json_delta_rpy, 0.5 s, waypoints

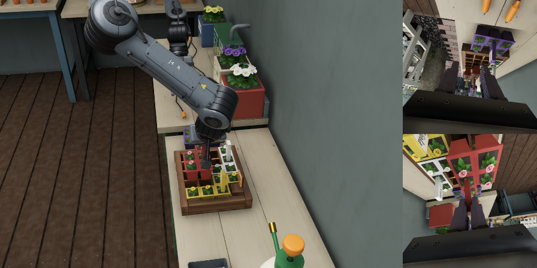R 285 -375 976, -17 62 -77, -97 -26 0, 11. L 173 -107 978, 13 -66 -74, 98 19 0, 44. Camera 383 -1245 1669, -9 79 -61, 99 12 0

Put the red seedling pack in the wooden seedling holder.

{"right": {"position": {"x": 0.2, "y": -0.3, "z": -26.7}, "rotation": {"roll": -0.1, "pitch": -0.4, "yaw": -0.2}, "grip": 0.11}, "left": {"position": {"x": 0.2, "y": 0.0, "z": 0.3}, "rotation": {"roll": -0.1, "pitch": -0.1, "yaw": -0.6}}}
